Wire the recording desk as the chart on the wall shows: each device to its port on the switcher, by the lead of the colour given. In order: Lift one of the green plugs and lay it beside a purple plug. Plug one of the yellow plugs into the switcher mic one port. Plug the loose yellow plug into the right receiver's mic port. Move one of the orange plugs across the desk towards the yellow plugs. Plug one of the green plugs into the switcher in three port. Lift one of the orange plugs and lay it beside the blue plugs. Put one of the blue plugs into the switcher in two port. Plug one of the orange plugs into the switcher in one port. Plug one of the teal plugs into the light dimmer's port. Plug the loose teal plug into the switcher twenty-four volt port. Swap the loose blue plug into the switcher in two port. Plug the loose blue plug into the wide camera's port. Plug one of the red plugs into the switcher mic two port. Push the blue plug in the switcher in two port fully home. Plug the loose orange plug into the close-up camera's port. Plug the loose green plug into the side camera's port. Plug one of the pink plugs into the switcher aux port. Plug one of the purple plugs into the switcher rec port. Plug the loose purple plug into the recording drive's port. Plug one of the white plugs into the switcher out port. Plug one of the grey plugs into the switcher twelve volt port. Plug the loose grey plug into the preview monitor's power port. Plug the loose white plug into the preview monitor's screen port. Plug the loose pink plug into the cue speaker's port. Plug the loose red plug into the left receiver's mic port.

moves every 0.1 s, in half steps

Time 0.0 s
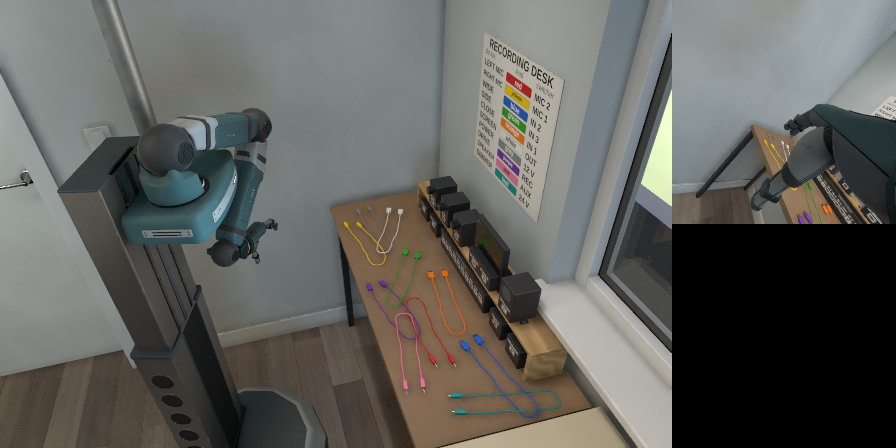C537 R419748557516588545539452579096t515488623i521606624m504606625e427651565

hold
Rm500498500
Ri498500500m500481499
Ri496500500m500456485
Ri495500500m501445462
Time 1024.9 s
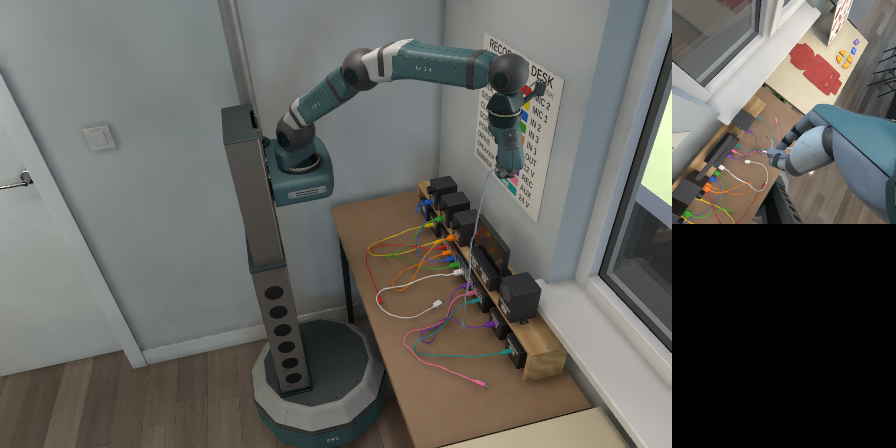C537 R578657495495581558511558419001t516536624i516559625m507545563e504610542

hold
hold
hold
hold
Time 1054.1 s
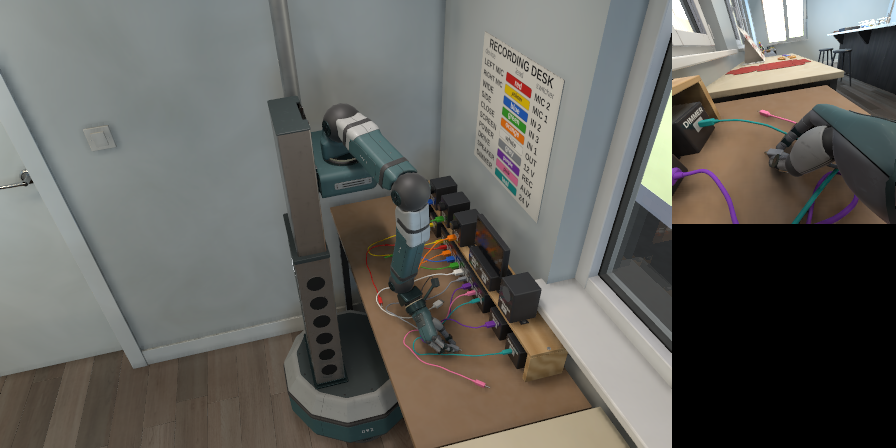C537 R556803490572567482475500403002t515535625i516559626m506544574e530683517

Rt500507498i501494498m500500497
Rm500500497
Rm500500497
Rm500500497
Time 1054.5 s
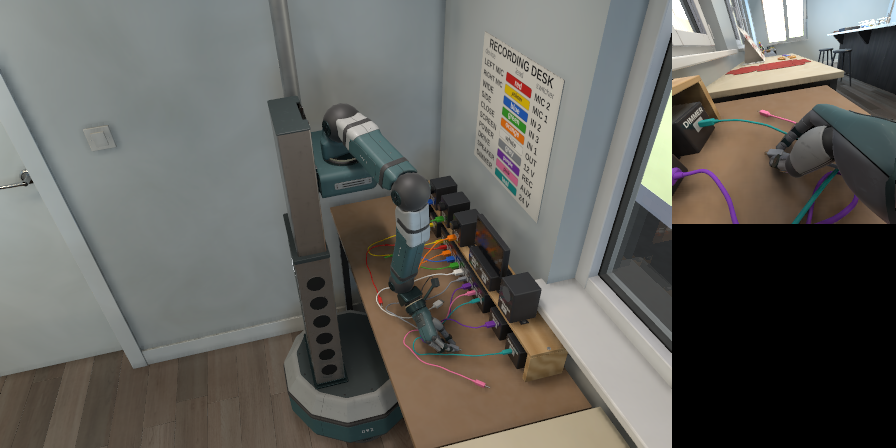C537 R556803490572567482475500403001t515535624i516558625m506544570e530683517

hold
R500504500m500500497
R500508500
hold
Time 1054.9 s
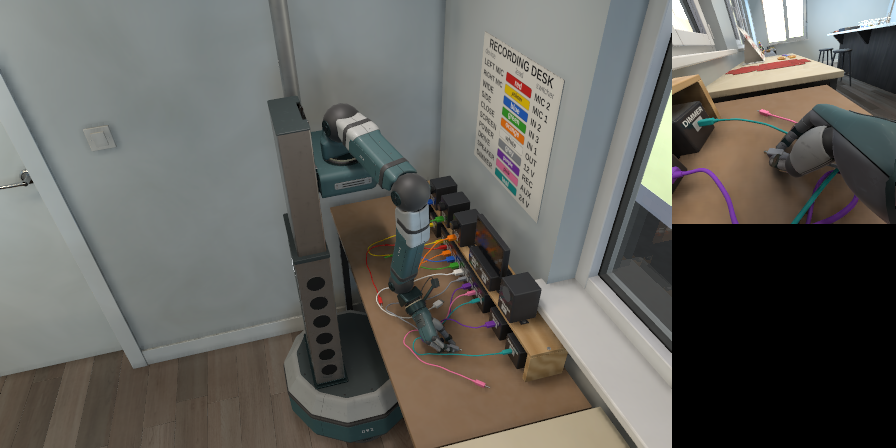C537 R556803490572567481475500403001t516536624i516559625m506544567e530684517

hold
hold
Rt500510497i502489497
Rt500516495i502483494
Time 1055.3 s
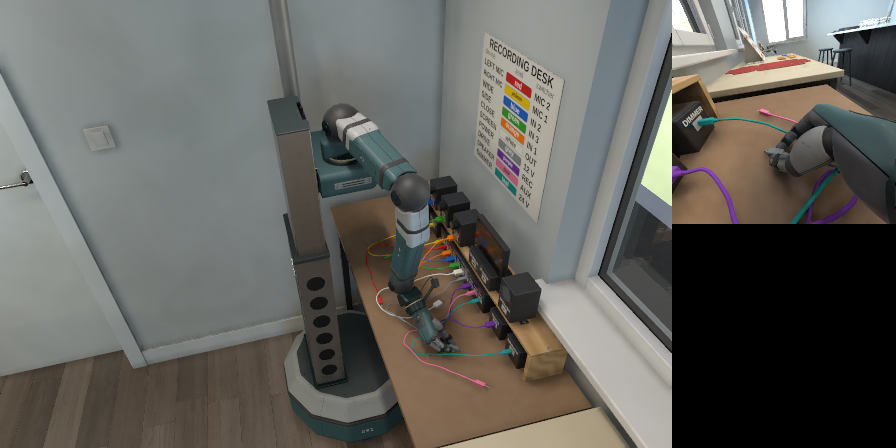C537 R556804490572567482475500403000t516536624i516559626m506544566e530684517

R500504498t501518493i503481492m500500498
hold
Ri503482493m500501498
Rm500501498
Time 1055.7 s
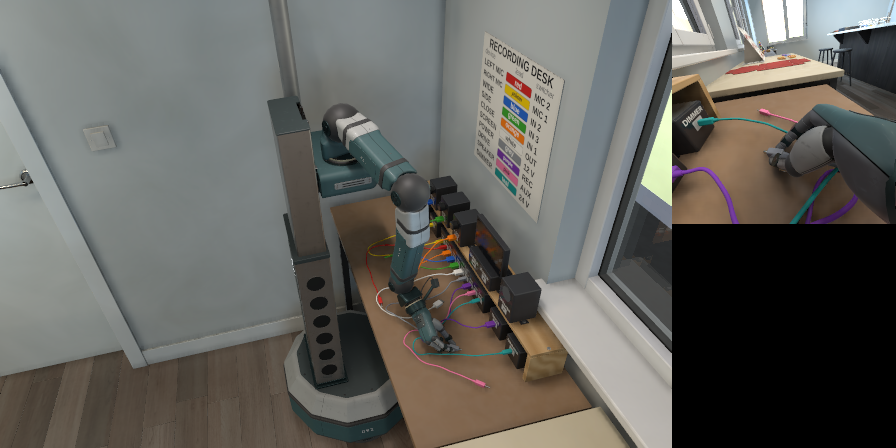C537 R556804490572567482475500403000t517536624i516558625m506544564e530684517

hold
hold
Rt500515495i503486495
R500504500501500502500t499512496i502489496
R502504499504494511500t499510497i501491497
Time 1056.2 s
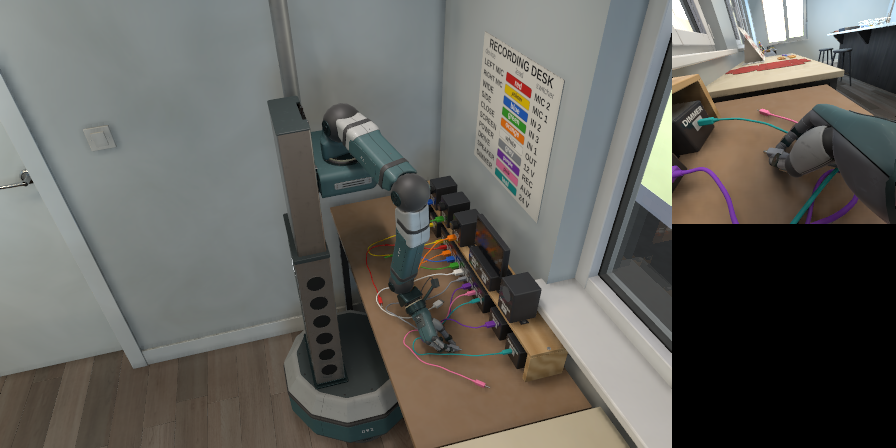C537 R556804490572567482475500403000t517536624i517558625m506545563e530684517

R503502497505488522500t499508497i501491497
R503502497506484528500t499507498i501493498
R502502499506484528500t498507498
R502504500504488517500t497507498i500495498m500500501
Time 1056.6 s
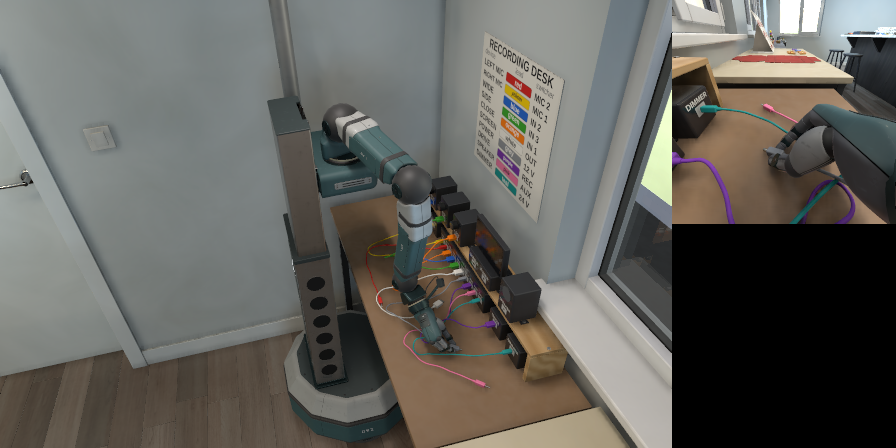C537 R556803490561579490485500401001t517535624i516558625m506545563e530676516

hold
Rt497506499i500495499m500499502
Rm500499502
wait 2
Rt497508498i501493498m500500502
Rt498513495i502488495m500500501
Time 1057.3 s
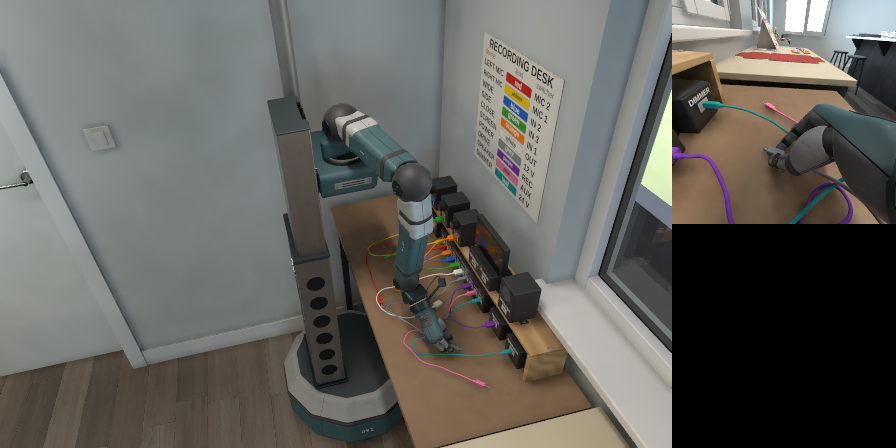C537 R557803490559580492487499401000t517536625i516558626m506544567e531675516

Rt499519493i503482493m500500499
Rm500501498
Ri503482493m500501497
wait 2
R499488504
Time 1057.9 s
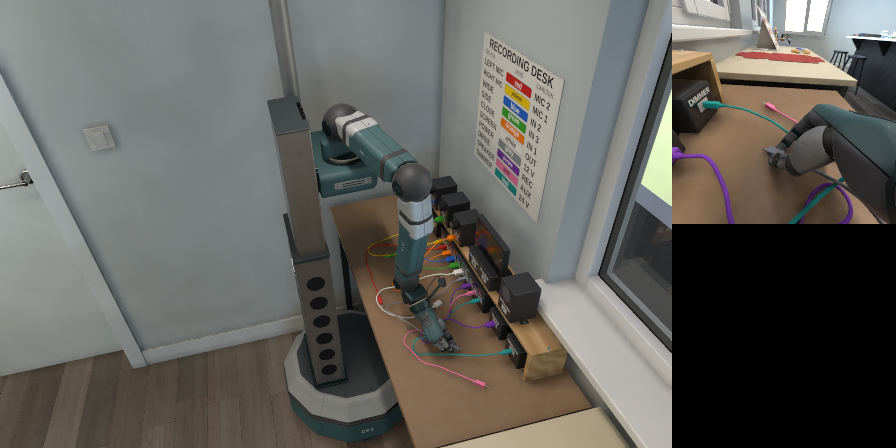C537 R556803490559581492487500401000t517536625i516557625m507545563e531675516

R500468510498498501500
R506454520492494498500
R511450533486490497500
R515452543481488495500
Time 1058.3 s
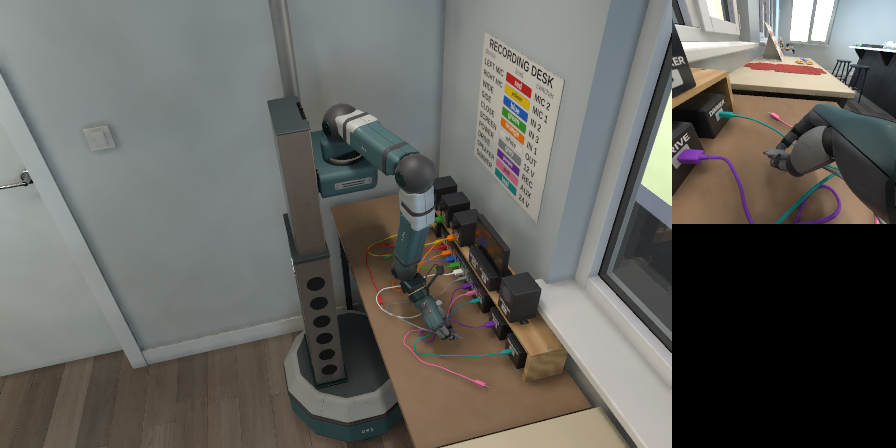C537 R558794495560579489492493401000t514536624i516557625m507545563e532669517

R516456547479486495500
R516460547479486493500
R517460547479486493500
R517462547481486493500
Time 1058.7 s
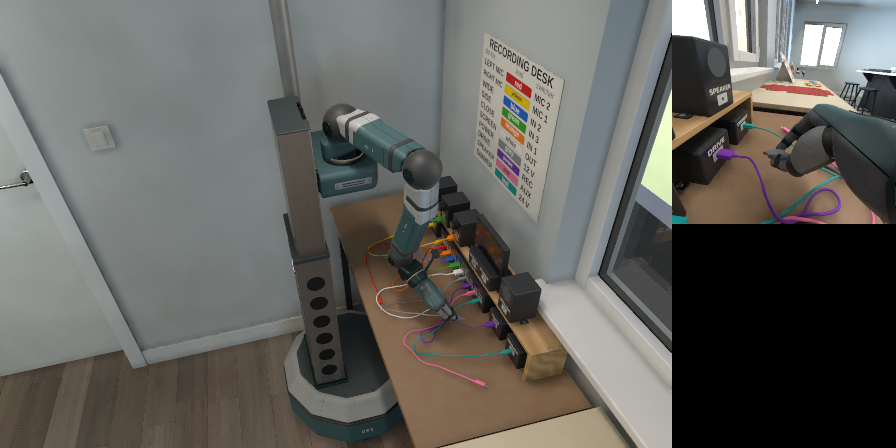C537 R561785504564575484501478402000t514536624i516557625m507545563e537669520

R517464547481486493500
R518466545481486491500t503519493m500500499
R520466546481486491500
R520468546483486492500
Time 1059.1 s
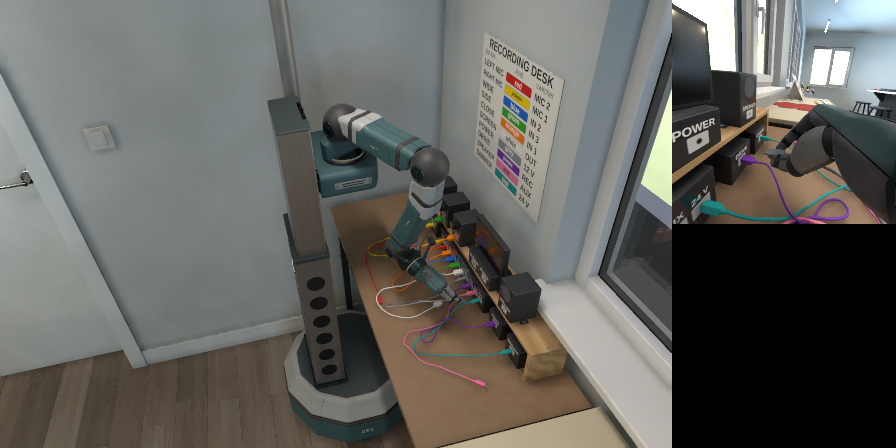C537 R564777513569569481509465407000t514536624i516558625m507545563e542670524

R518470543483486492500
R517474539485488492500
R513478530487490495500
R508488518493494496500t504519493
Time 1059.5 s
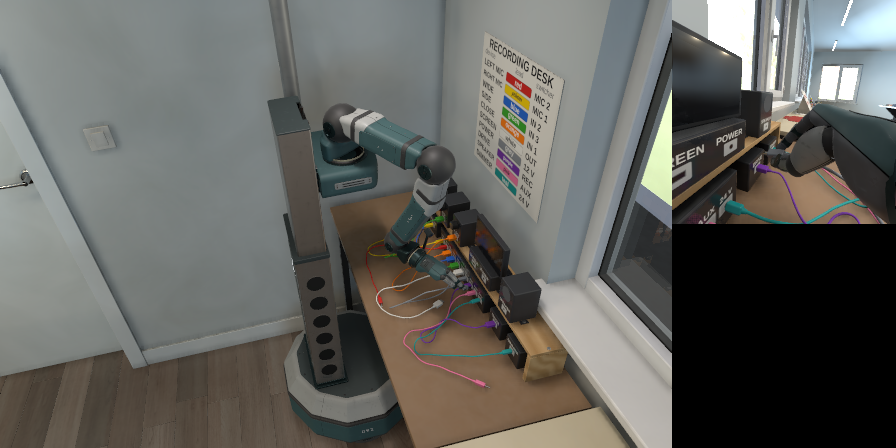C537 R567771520574565480515456412000t514537624i516558625m507545563e547671529

hold
hold
hold
hold
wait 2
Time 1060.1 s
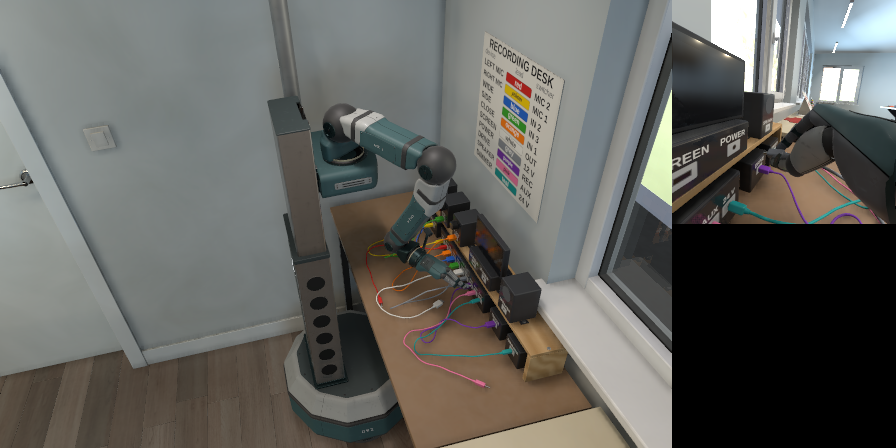C537 R567771521574564480515455412000t514536624i516558625m507545563e548672529

R513502507506498491500
R523502516510498482500
R526502519513496480500t505519493
R527502517512496484500
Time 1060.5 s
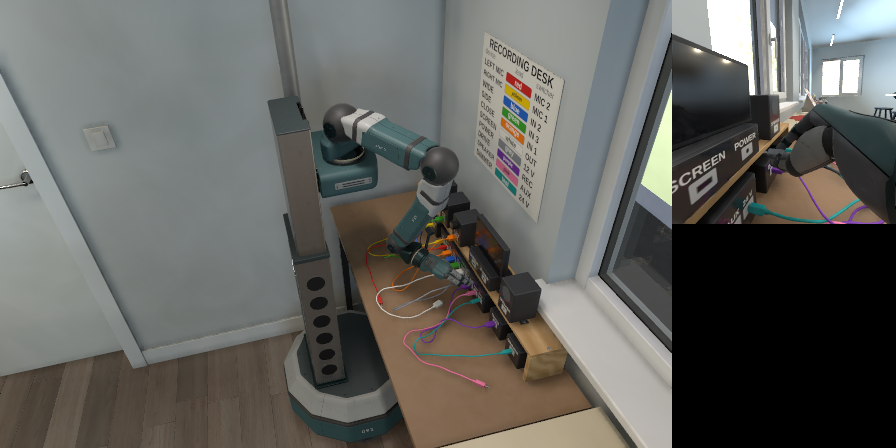C537 R572772524581557486512460409000t515536624i516558625m507545563e550674532

R524500510506496491500
R521500505503496497500
R514500503
hold
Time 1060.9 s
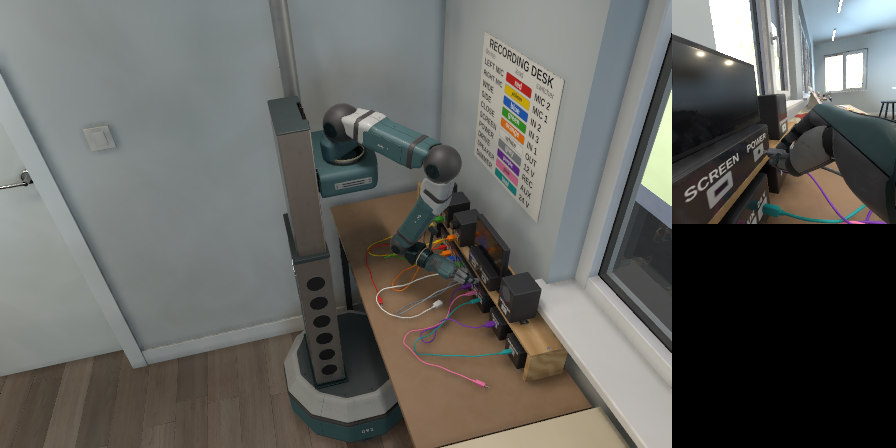C537 R576772525583555489513462408000t516536624i516558625m507545563e552674534

hold
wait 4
R504500501
R508502500500498500500
R510502500
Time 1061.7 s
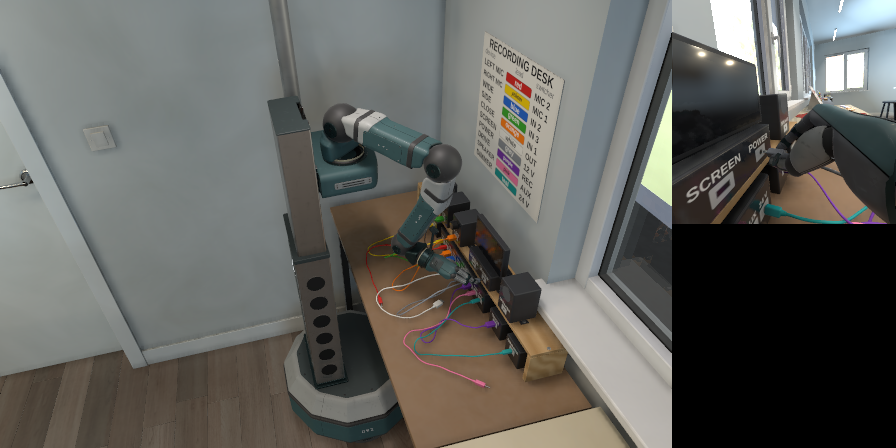C537 R577772525583555490514462409000t516536624i516558625m507545563e552674534

R510500502500498500500
R508500502
R508500502500498500500
hold
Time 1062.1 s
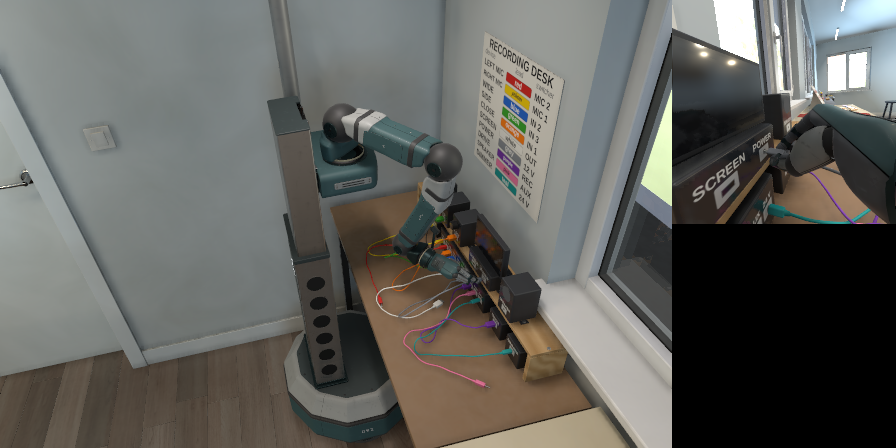C537 R578772526583555491515462409000t515537624i516558625m507545563e553674535

hold
R505500497
hold
hold
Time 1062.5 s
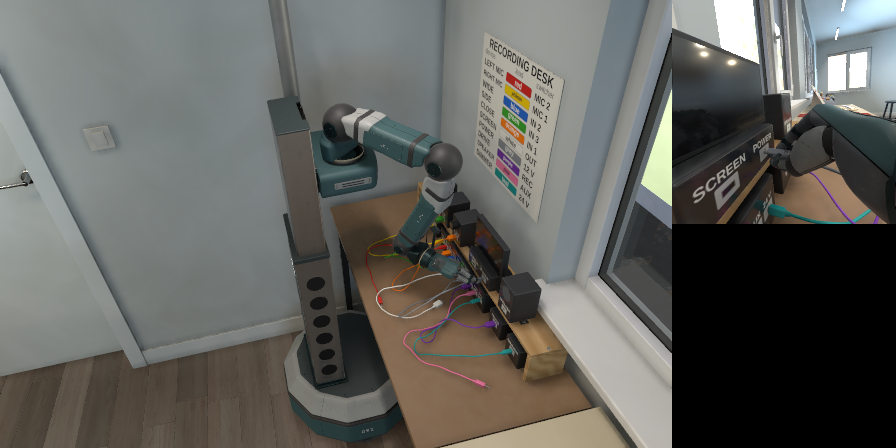C537 R578772526583555491515462409000t515537624i516558625m507545563e553673535

hold
hold
R506500499510502492500t505526489i505475489
R510500500521504482500t505528487i505474487
R514502501525504479500i505473487
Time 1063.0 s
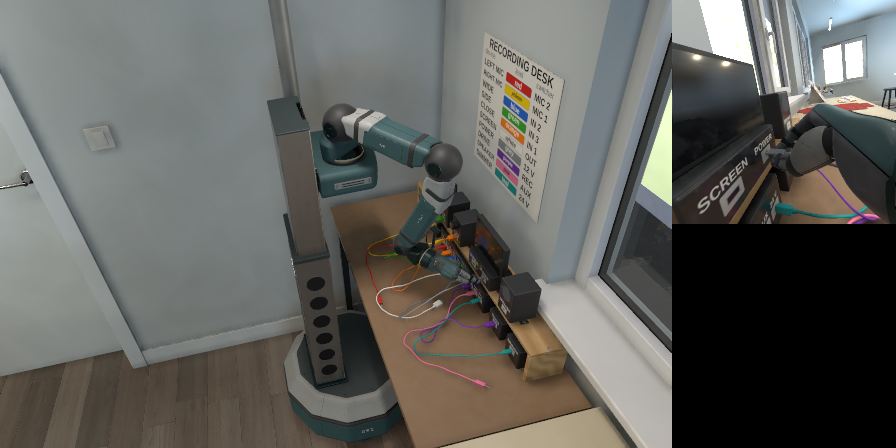C537 R579772526587549494510470405000t514538624i516558626m507545563e553674536

R518502502525504479500
R520504503526504477500
R520504503524504479500
R516502504515502487500t506524489
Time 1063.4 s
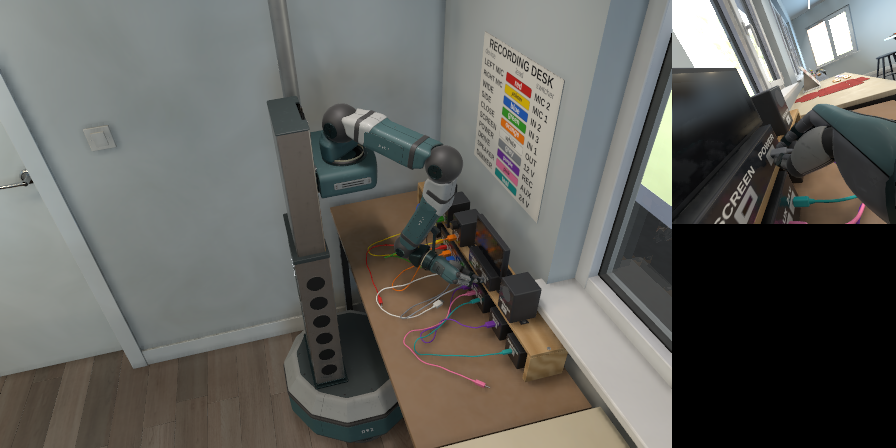C537 R581772527593537498504486401000t511541622i516560626m507545563e554676537

R514500501503500497500
R509500498488496507500
R503498497477494517500
R499498496472494522500
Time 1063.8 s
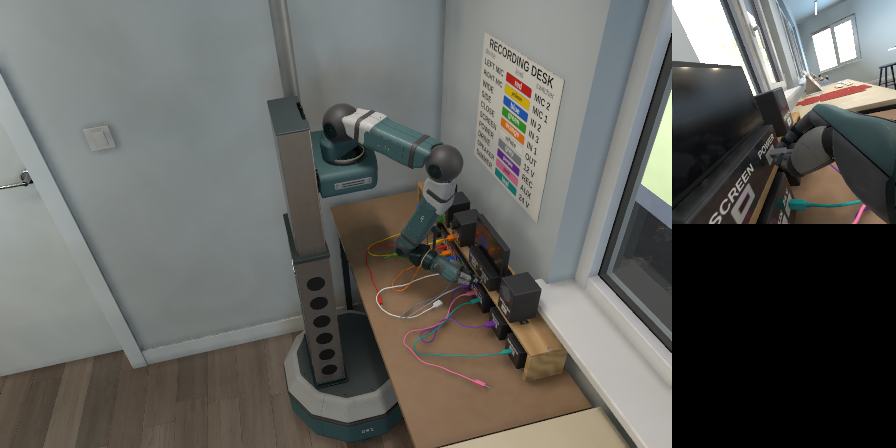C537 R581772527590544496507477403000t511540622i517560626m507545562e554675536

R497498495472494522500
R499498498474494521500
R500498498477494517500
R500498498487496511500
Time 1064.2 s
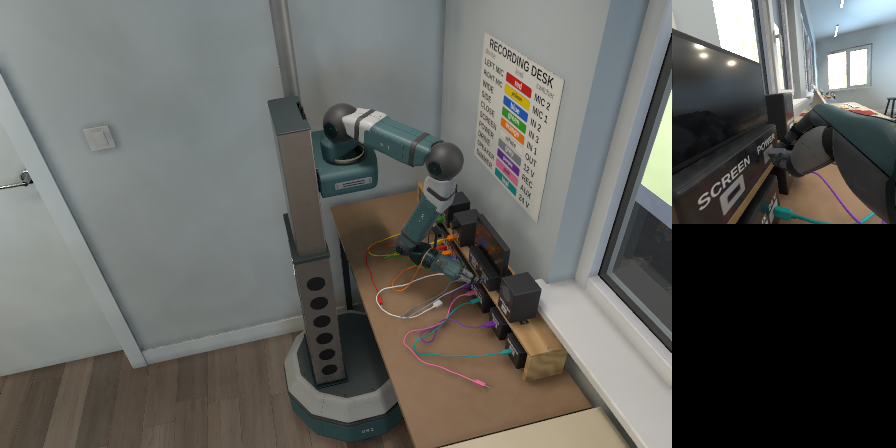C537 R580772526584554492515463408000t513539623i517559626m507545562e554673536

hold
hold
hold
hold
R498500500t502514495i501485494
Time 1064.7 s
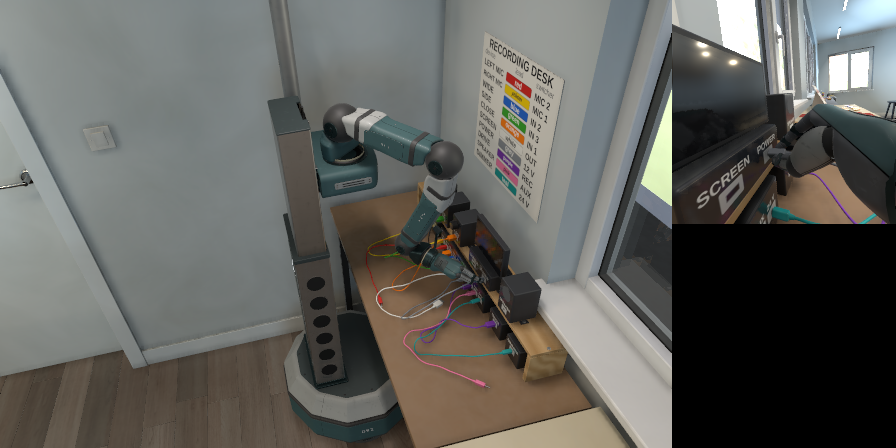C537 R580772526583555492516462409000t513539623i517558626m507545562e554673536

Rt501500500i500499500
Rt500498500i500502500
Rt501497500i501504500
Rt500497500i500504500
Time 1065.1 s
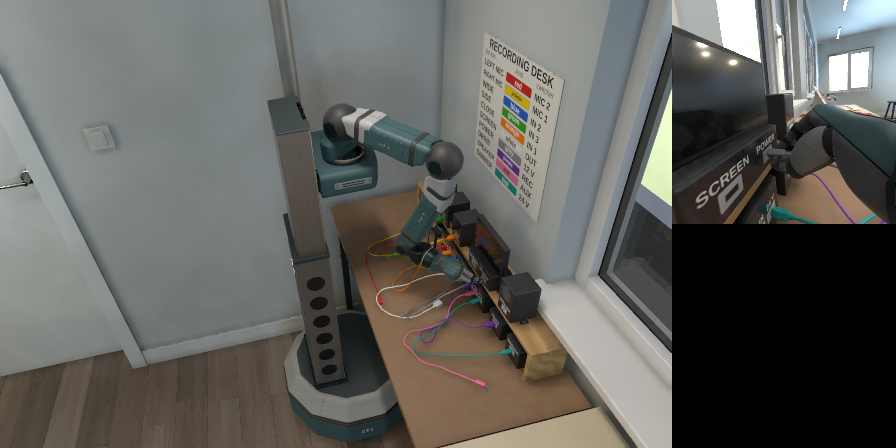C537 R580772526583555491516462409003t513535624i517561626m507545562e553673536

R500500500i500503500
Rt500498500m500500501
Rt501498500i499500499m500499505
R494494499m500498507
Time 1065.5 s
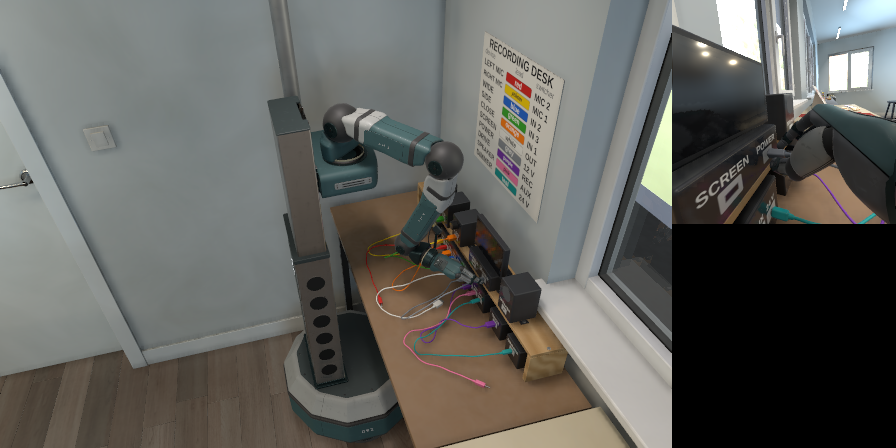C537 R580772526583555491516462409007t513532624i516563625m507544565e553673536

R486482499498502500500t502498501m500499507
R474476490498506500500
R465480475500512500500m500501504
R469486474500510500500m500500502
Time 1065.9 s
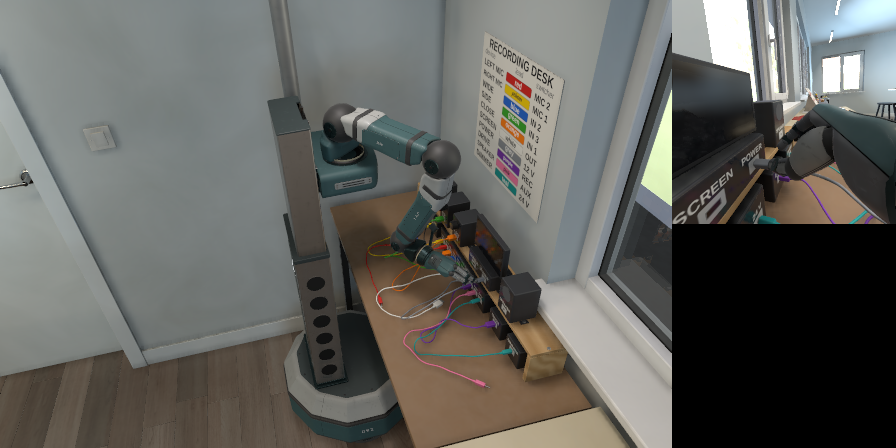C537 R574767522582555486510462408008t515531625i516563625m507544572e551670533

R483494486500506500500m500500502
Rm500500502
R500500500
hold
hold
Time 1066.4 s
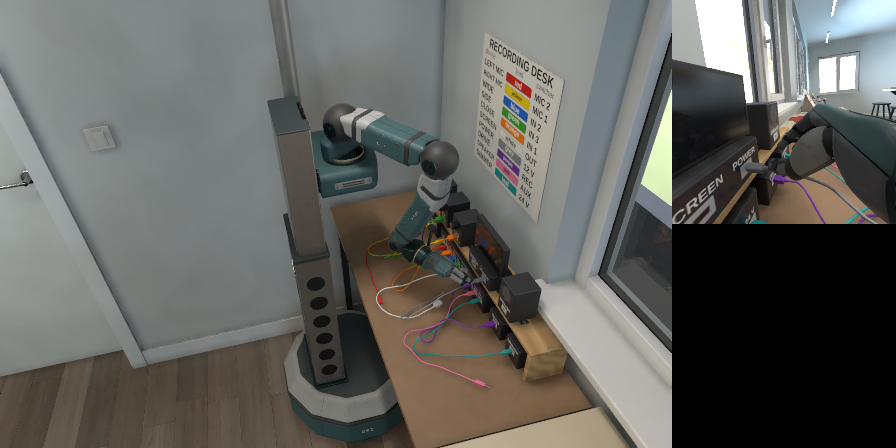C537 R573767521582555485509462408008t515531625i516563625m507544574e550669531

hold
hold
R498496500508500510500
R498490501516500520500
R496486501521500525500
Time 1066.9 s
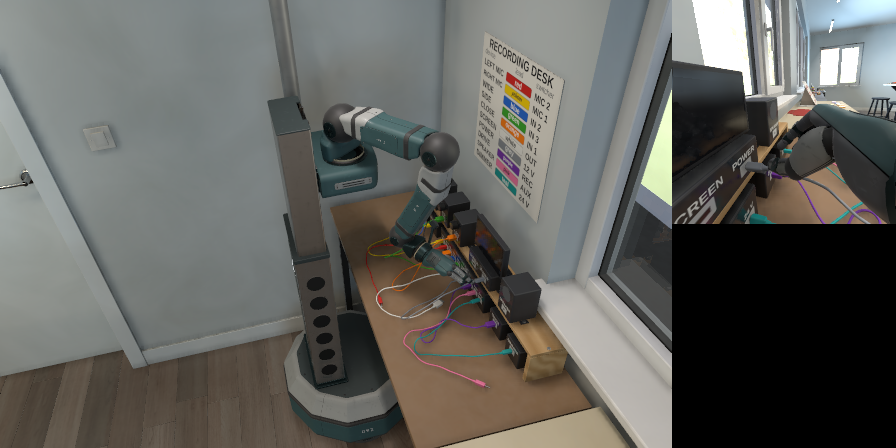C537 R572766522577563490512470406008t515531625i516563625m507544574e549663531

R495488503524500528500t500494499i499506500
R493488504526500531500
R492490506526498531500t500495500
R489496510526498531500
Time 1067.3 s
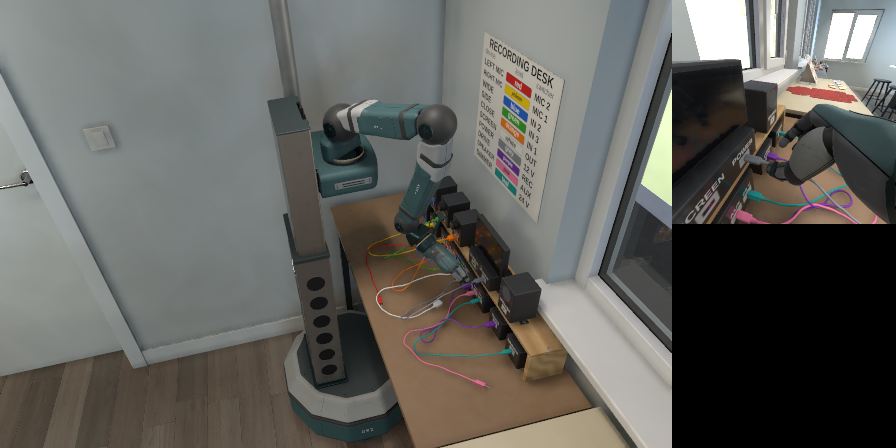C537 R570765523562579503517490402017t515525624i515569625m507544574e547645533

R489502512526498531500
R489504514524496530500
R490502514524496528500
R491502510521496525500
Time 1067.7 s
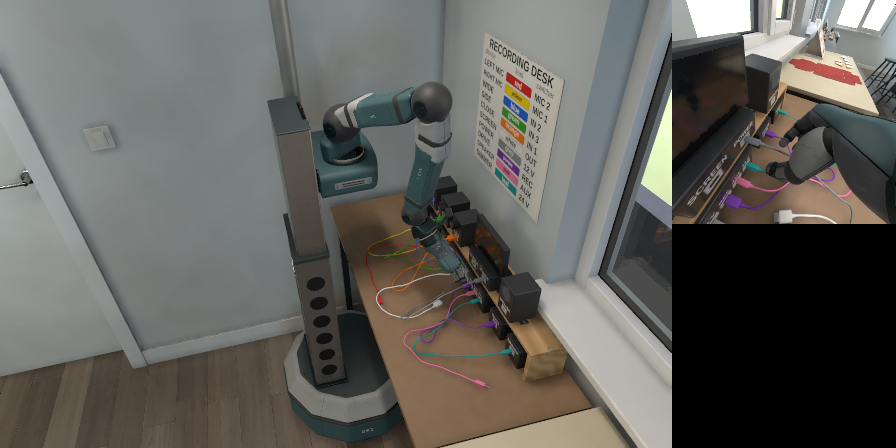C537 R567766527544588519519511402017t515525625i515569625m507544574e544632536

R492502506514498518500
R495500503508498510500
hold
R500500500
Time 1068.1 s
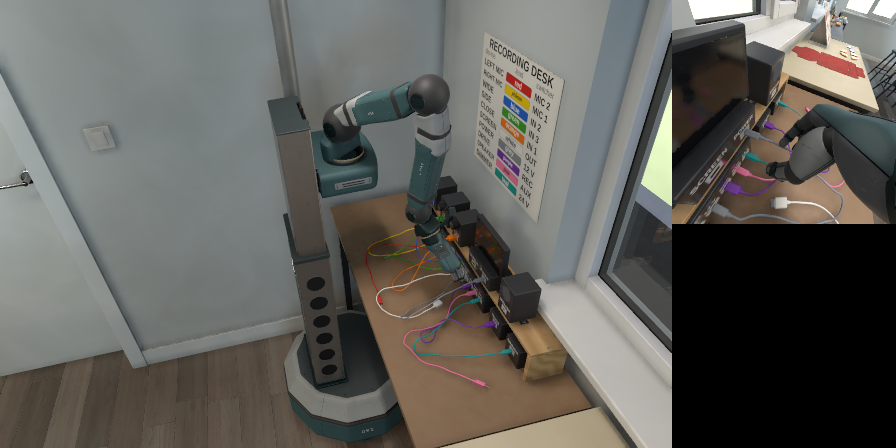C537 R566766528538589524519517403017t515525625i515569625m507544574e543628538

hold
hold
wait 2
R486516507495494503500
R474534514490488506500
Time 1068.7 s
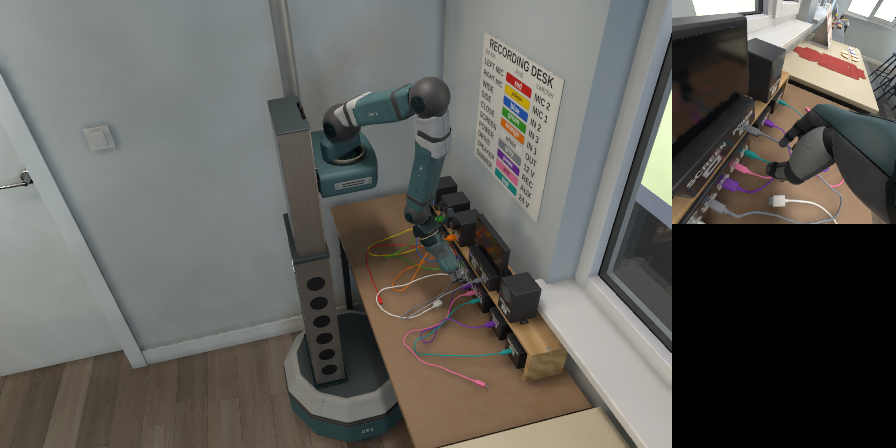C537 R564768528536590523522516404017t515525625i515569625m507544574e543629537

R467544517488484507500
R465544516486482507500
R464546514486484507500
R465546510488486507500
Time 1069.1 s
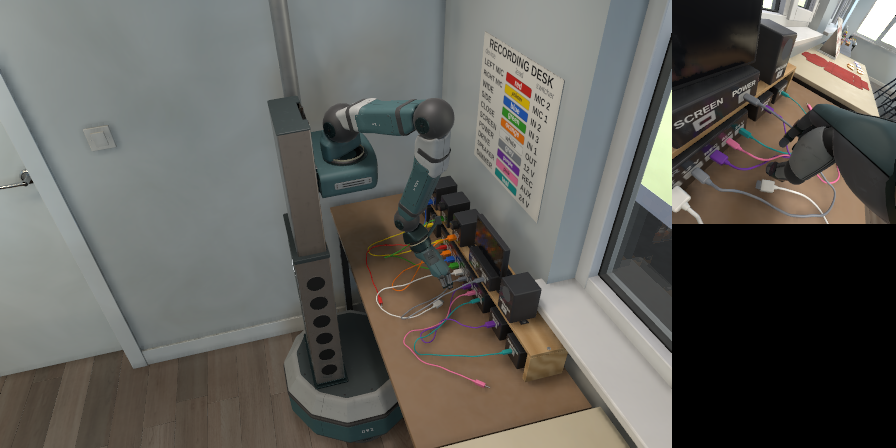C537 R557778531529594518533508406017t515525625i515569625m507544574e545641532

R466548504490488508500
R467548498490490508500
R468548495490492508500
R471546493490492506500
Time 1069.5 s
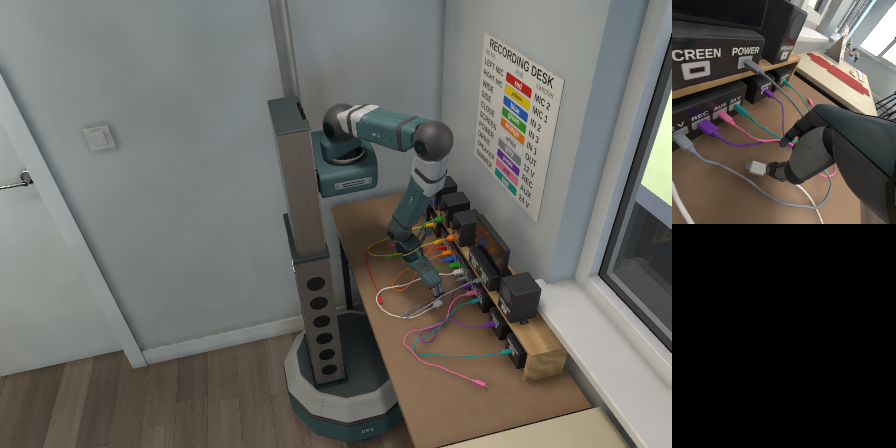C537 R550788531522597512539503408017t515525625i515569625m507544574e544653527

R475540494490494506500
R479532495493496504500
R486518497495498503500
hold
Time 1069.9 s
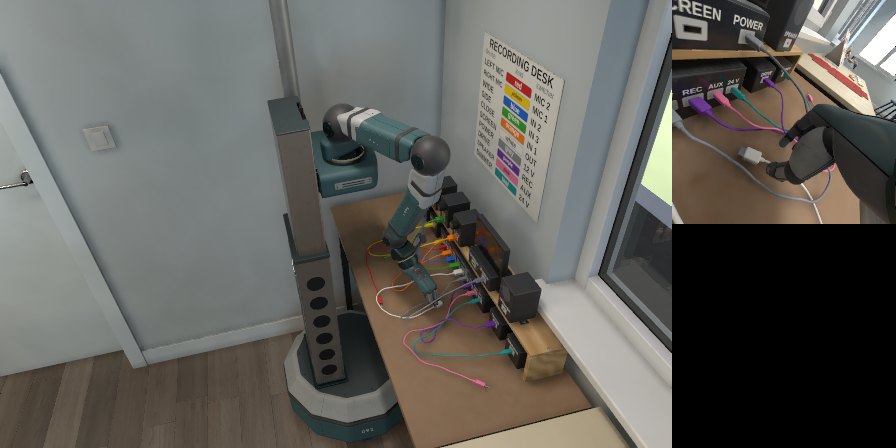C537 R546794530519598509542500409017t515525625i515569625m507544574e543662525

hold
hold
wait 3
R511512505500496500500t500501500i500499500
R522522509500492500500
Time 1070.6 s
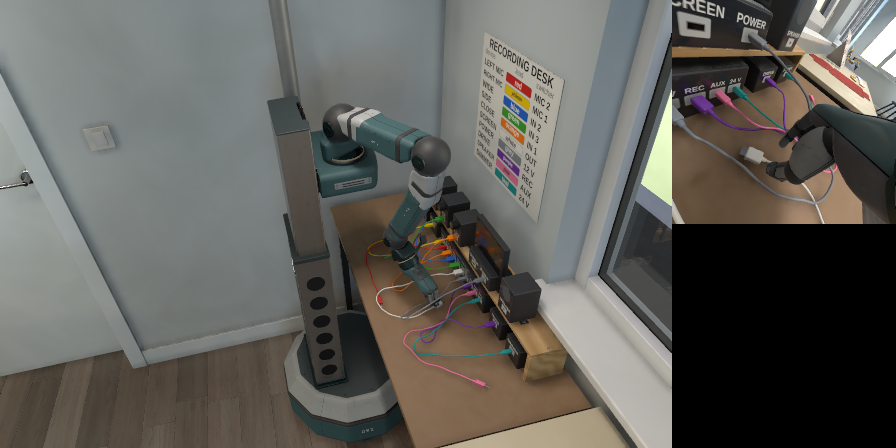C537 R548796530519598509543500410017t515525625i515569625m507544574e543662525

R528526511500490500500
R524526510500492500500
R517524508500494500500
R511520505500496500500
